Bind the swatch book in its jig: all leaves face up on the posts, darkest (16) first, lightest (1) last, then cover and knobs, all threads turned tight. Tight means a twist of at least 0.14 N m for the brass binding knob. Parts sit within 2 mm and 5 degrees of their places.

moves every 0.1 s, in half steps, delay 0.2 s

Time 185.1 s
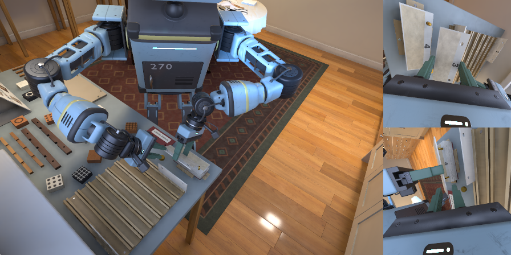C546 R492663370561569539456570444024e400608396 L510672372473590466443456431057e597608413

R509524487446512514500 L536520523533498473500
R509518487453510512500 L523518517523500483500
R508512488460508510500e531436498 L510514506509500492500
R506512490464506508500e542434497 L506512502504500495500
R504512493467506508500e537454497 L504510501
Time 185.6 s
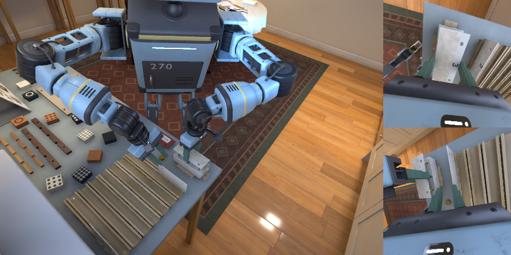C546 R494669365552585495442531424024e399594397 L521678379498600498437498423057e590605409

R504512493468506509500e518492494
R502510491474506506500e507518492 L500504500
R504502493483506501500
R501500496492504501500
hold
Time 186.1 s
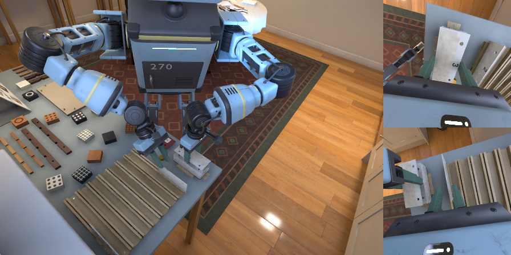C546 R495672363545583467437503422024e406586396 L521680379500600500437500423057e589606409

hold
hold
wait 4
R500508503500498500500
R500520503 L500502500
R500536503 L500506500
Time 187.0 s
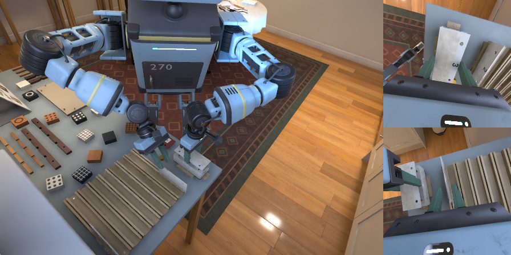C546 R496672363544582463436500423024e406588396 L521680379500600500437500423057e589606409

R500546503500498500500 L500510500500498500500
R500544503e507532492 L500516500e497502500
R500534500 L500520500
R500520500 L498518499
R499510502500500500476 L500514500500500500516
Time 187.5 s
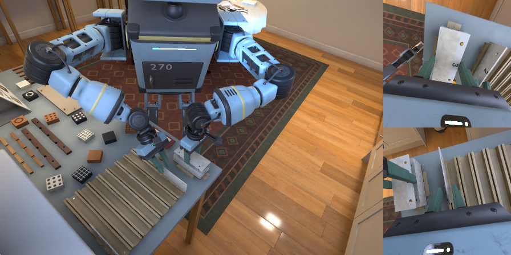C546 R496681364545582464437500422024e406595394 L522682379500600500437500422057e589607409

hold
R500500500
hold
R500498500 L500498500
R500488500 L498486499499500502500
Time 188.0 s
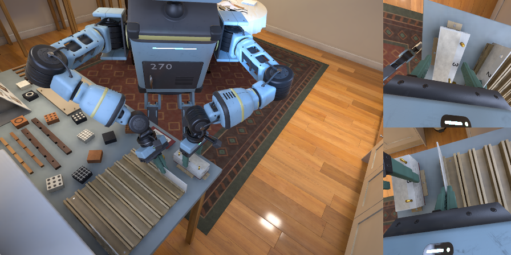C546 R496684364545582464437500422003e407597394 L521685379500600500437500422073e589608409

R502474501501500498500e488490505 L494472498496500505500
R502448501507500495500e481478510 L487458494485500514500
R502428504512500492500e480458514 L478452489473500522500
R502428507520500486500e477452517 L468450485464502530500
R504442511528500477500 L460452482457502534500
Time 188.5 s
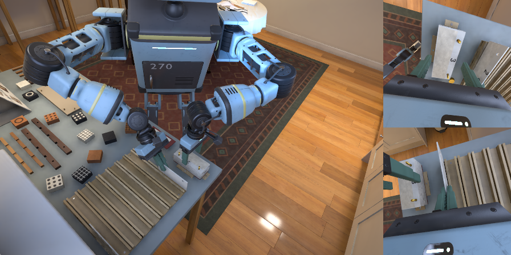C546 R496678364546582466437503422002e404595395 L520679378496600495437493422073e591606410

R503466515537502469500e452528516 L459454480456502536500
R501484520541502464500e440572517 L462454483459502536500
R499500523545500463500 L471466488468500528500
R499502523545500463500 L481476492477500520500
R499502523543500466500 L490488494488500511500
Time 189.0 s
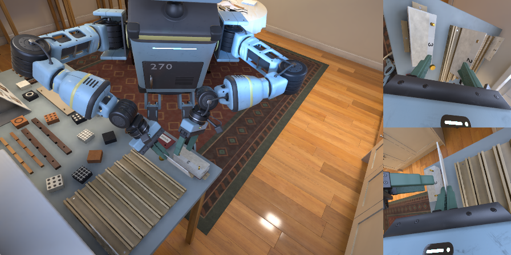C546 R496665367564576488441538429002e394596400 L510666373466585459446447435073e602606415

R500498518535500469500 L497496497
R500500513524500478500
R499500507513500488500
hold
hold
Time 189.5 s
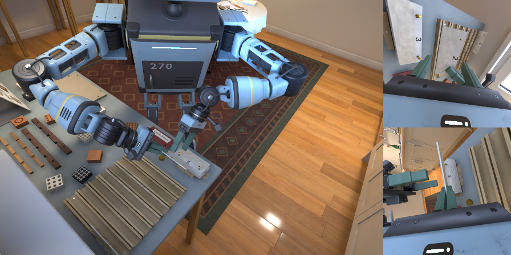C546 R496665372583555510458575449002e386617405 L507663372459577451451436441073e604609417

hold
hold
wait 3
L495508493
L489516488
L486522483500498497500
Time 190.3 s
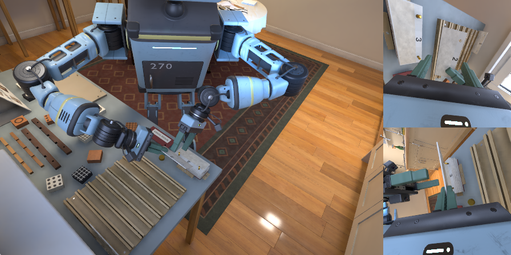C546 R496665373584553512459576450002e385618405 L507663372459577451451436441073e603609417

L484524481
L488520487
L494510492500500500480
hold
hold
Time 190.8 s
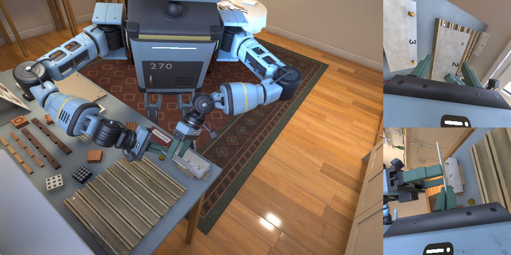C546 R496665372584553512459576450002e385618405 L504668368460577450451437440073e599612414

L500500500
R500502500502500501522
L500500500500500500494
hold
hold
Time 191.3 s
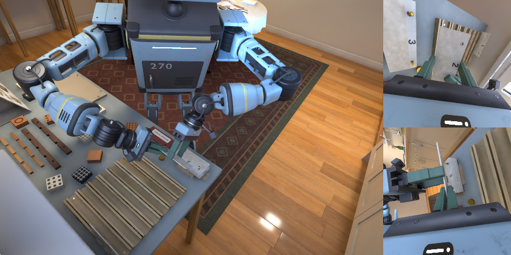C546 R496665373584553512459576450012e385618405 L504669368460577450451437440057e599612414

R498498499 L502500501
R490494497 L507504504505500494500
R475488489496500502500 L516510509513500488500
R454490468489500509500 L530516518527498478500
R439496442484498518500 L540522527539498470500
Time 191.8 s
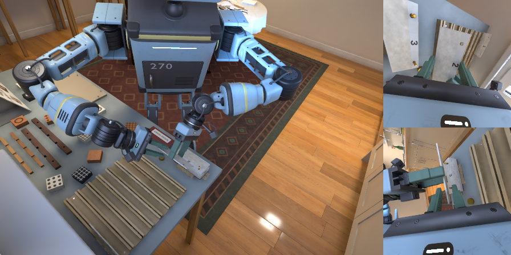C546 R494664372584553512458576450024e385618406 L505669368463580453449440439057e599612414

R431508414475498529500 L548522530543500466500
R428520393466498537500 L551524533546502465500
R428524385462496538500 L546522529542500467500
R427526382463496540500e530470478 L537522524535500472500
R426526381462498541500e538472474 L524522515524500481500e478498489
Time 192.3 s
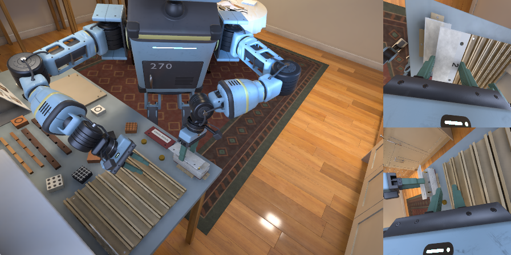C546 R475666348566575496443547433024e385610404 L518676377491599489438486423057e592604411

R429522381462498541500e541478477 L513520509511500491500
R430518382462498538500 L506510502503500497500
R434520393464498535500 L502510501
R450516420472498529500
R469508447482500518500
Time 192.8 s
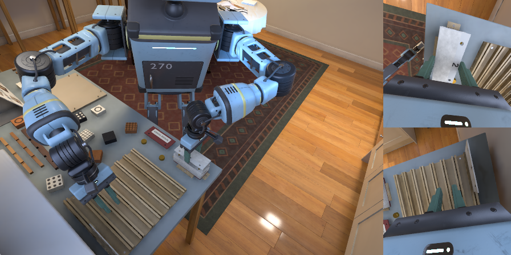C546 R457672319540587472436504423024e394606399 L522680379500600500437500422057e589604409

R485504474489500509500
hold
hold
hold
hold
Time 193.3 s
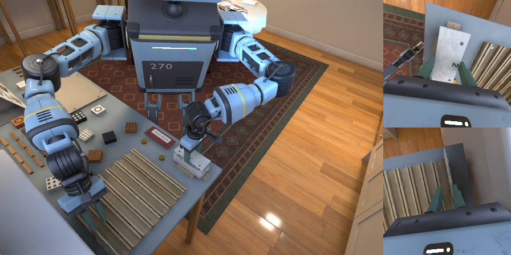C546 R451673310529588462437488423024e399606397 L521680379500600500437500423057e589605409

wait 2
R498506496
R495514493 L500502500
R494530492 L500508500
R494540492 L500512500
R495538493 L500514500
R498526496 L500514500
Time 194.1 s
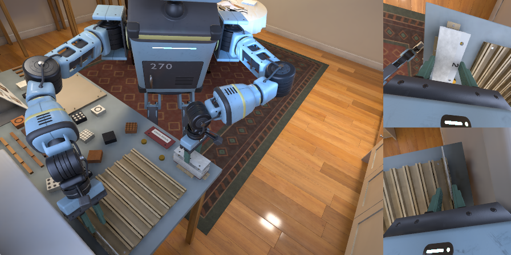C546 R450677309529588462437488424024e400608396 L521680379500600500437500422057e589605409

R498514499 L499512502
R498506499500500500476 L499508502500500500516
L500504500
hold
hold
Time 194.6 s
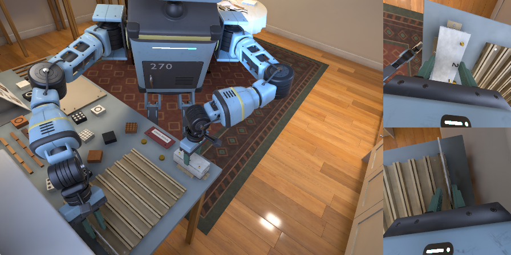C546 R449683307529588462437488423020e402613396 L521684379500600500437500423060e589607409

R502498501500500500500 L500498500
R502488501 L498488499499500502500
R503472503 L496476499496500505500
R506440505 L488460495485500514500
R511410512500500497500 L478450492473500522500
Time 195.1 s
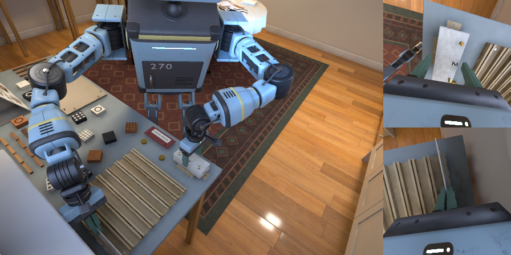C546 R449683307530588462437488423002e402612396 L521683379500600500437500423073e589607409

R519406527502500491500 L468448488462500528500
R525438545510500488500 L459452483457500534500
R544470562520500483500e478478510 L457456479456502539500
R560490581530500478500 L462456480459502536500
R566500591533500473500 L472464486467500527500e527514515
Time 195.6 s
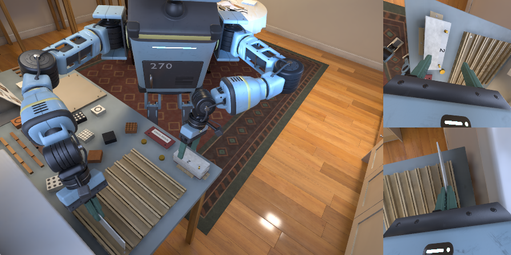C546 R453665313533588466437493423002e397603398 L514671376479594473440466427073e597604413

R568502596535500472500 L481474492476500519500
R567506597535500472500 L490488497
R567504597535500472500 L497496497497500503500
R568502596535500472500
R570502597535500472500
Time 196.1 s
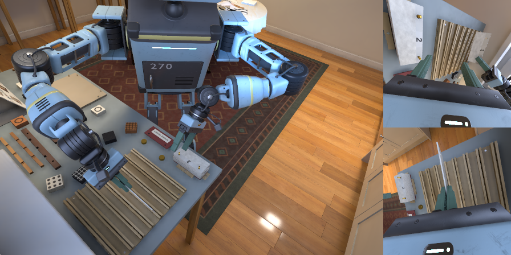C546 R471665337553584491439530427002e392605400 L507663372459577451451436441073e603608417

R570502597535500472500e493530505
R565500593532500472500
R556500580528500477500
R545498565523500480500
R529498540516500487500
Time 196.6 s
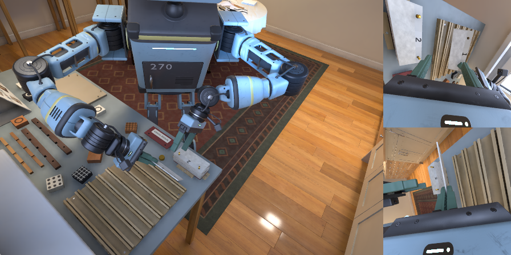C546 R489665363573567515452566442002e389612402 L507663372459577451451436441073e604608417

R513500519
R505500504501500498500
R502502501
hold
hold
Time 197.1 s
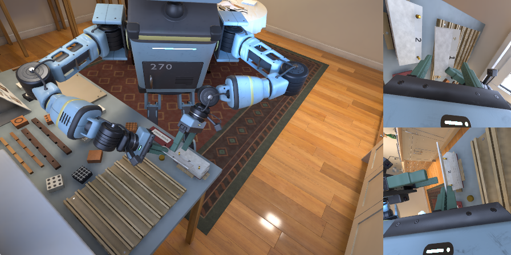C546 R496665373579557522459577451002e389617402 L507663372459577451451436441073e604608417

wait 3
L498510496502496501500
L494522492505492504500
L489530488506490505500
L488532487505488504500
L492524491503492503500
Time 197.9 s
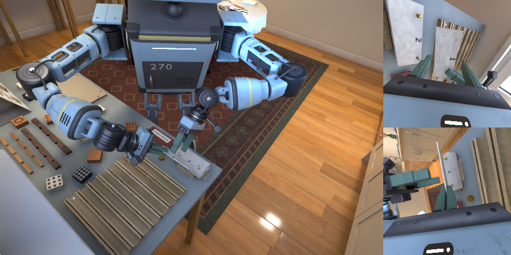C546 R496665373579557522459576450002e389617402 L507665371460577451454436438073e603610416

L497512495500496503480
hold
L500500500500500500500
L500500500
R498500499500500500522
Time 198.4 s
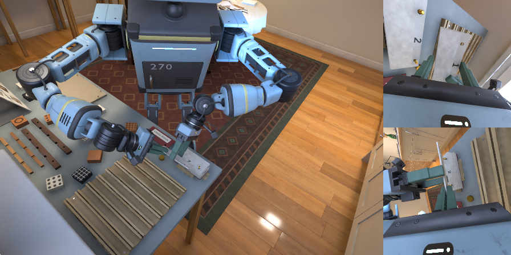C546 R496665373579557522459577450002e389617402 L505670369460577450459436434058e600614415

L500500500500500500494
hold
hold
R500498500500500500540 L502500501501500498500
R490494499500500500540 L506504505507502495500
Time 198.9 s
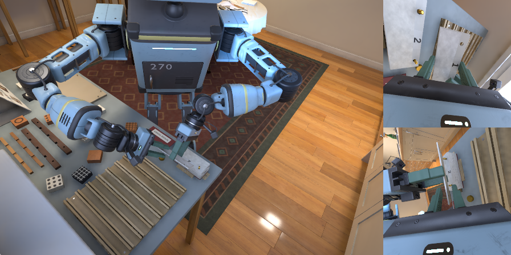C546 R496665373579557522459577451024e389617402 L505670369461577450459437434057e600614415

R479490503499500504527 L513508509513504488500
R472496521491498516500 L527514515525504477500
R471508546484496531500 L539516523536506468500
R477528575478492547500 L547518528543508463500
R485544600473488562500e544394477 L548520530543508463500
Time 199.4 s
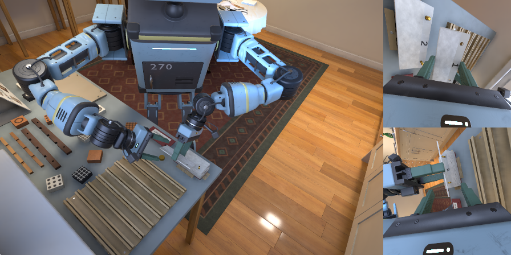C546 R492664374576562521455573448066e387614404 L508672371467585460452448429057e599610414

R488548611471486567500 L543520527540508466500
R485544609474484567500 L537518521533506471500
R485542598479484561500 L524520515521504481500
R486538580483486554500e640460470 L512518508511502491500
R491526556489490538500e612476483 L504514501504500495500
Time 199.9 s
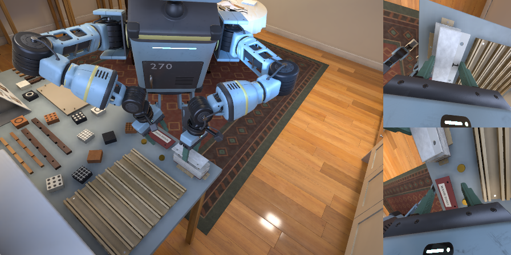C546 R488675400531595508434527430066e401589398 L520677378496600496438494422057e591604410

R497514531495494522500e563492491 L501506498
R495506515499496510500e527502497
Re510500501
hold
R502500501500500500500
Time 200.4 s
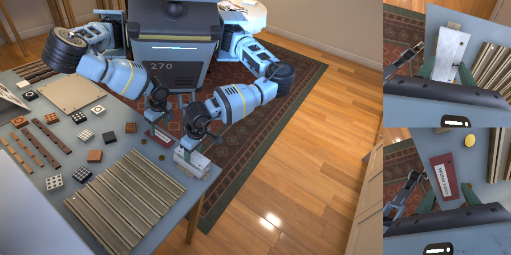C546 R485681414500600500437500423066e424583393 L521679379500600501437501422057e589605409

hold
R500500500
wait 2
L500502500
hold
L500506500
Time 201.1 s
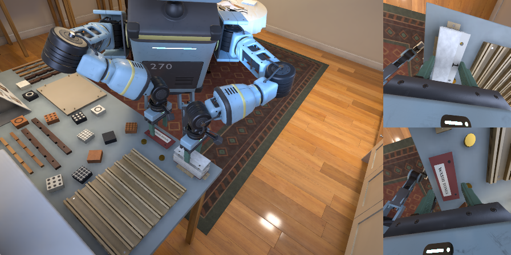C546 R485681414500600500437500423066e425583393 L521680379500600500437501422057e589605409

L499510502
L499514502498500499500
L500512500e494498498
L500510500
hold
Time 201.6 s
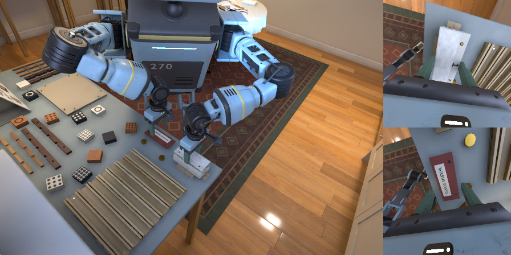C546 R485681414500600500437500423066e424583393 L521682379501600500437500422057e589606409

L500502500
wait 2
R501502498
R504504498
R504514498
R504524498
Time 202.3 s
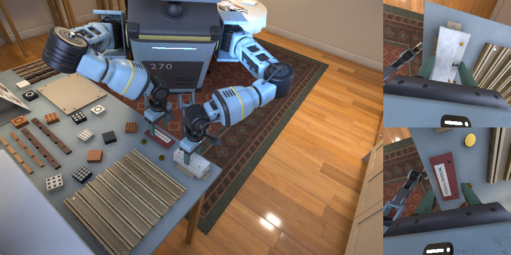C546 R485681414500600500437500423066e425583393 L521683379501600500437500422057e588606409

R503538497
R501544498
R500538500
R500526500
R500512500
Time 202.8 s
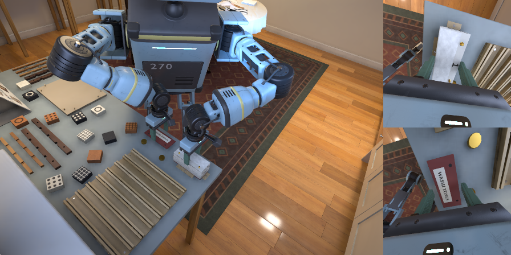C546 R486689413500600500437500422066e427589391 L521683379501600500437500422057e588606409

R500504500500500500487 L500500500500500500516
hold
hold
hold
R500498500 L500498500
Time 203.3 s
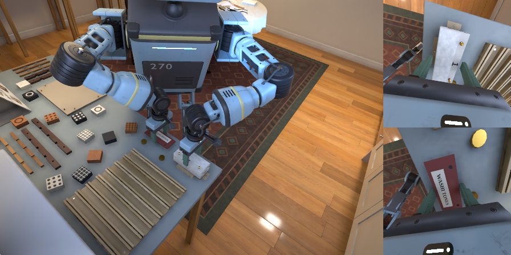C546 R486692413500600500437500423057e428592391 L521683379501600500437500422073e588606409

R500490500500500500494 L500488500
R501478498e499480504 L502474501
R502458491e491464508 L509450505
R504442483e484456510 L520432507500498500500
R508434460e475458513 L545424512500496500500e521480510
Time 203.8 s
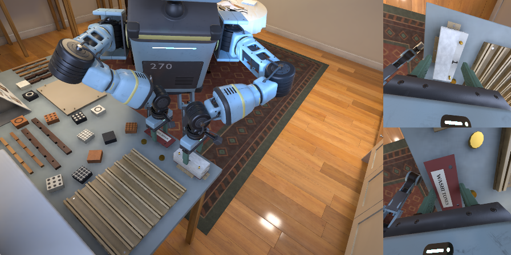C546 R486687412500600500437500423057e427588392 L522677379501600500437500422073e590603409

R514436438e477466512 L570426520500492500500e565458538
R521446415e485478508 L591436526500488503500
R523466403500502500500 L603456531502486501500
R523484393 L612478533503482500500
R523494390500500500500 L613490531500478500500
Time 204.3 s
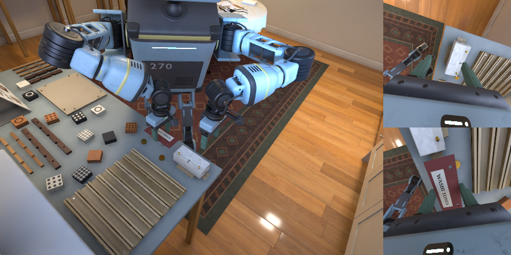C546 R490673397500600500437500423057e422580394 L539660384500600500443500418073e603594418

R525500392500498500500 L616498534500474500500
R523504403 L616500534500472500500e571508590
R517504428e529522494 L616500534500470500500e564508594
R509502453e521510497 L613500534500468500500e557510599
R504500477 L603500531501468498500
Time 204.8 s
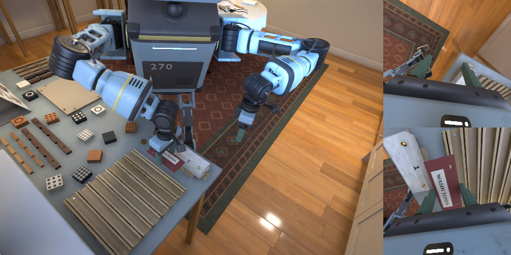C546 R496672369500600501437501423057e427588392 L570658393500600500463499407073e627595440

L586502526501474498500
R501500498 L554500514500482500500
L528500508500490500500
R500500500 L509500502
L503500500501500498500
